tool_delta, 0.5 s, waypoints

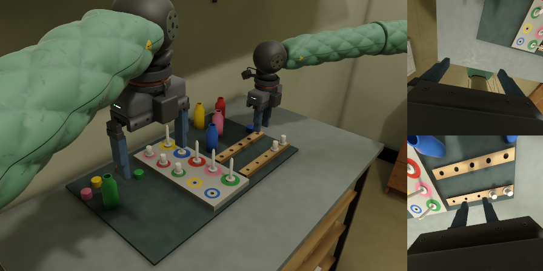R 178 486 873, -1 100 0, 68 1 74, 33. L -77 308 452, 0 100 0, 67 0 74, 110. Base. Camera 610, 1 51 86, 100 -1 0

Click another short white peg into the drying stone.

R476556562499500499500 L500500500500500500500 B500500501
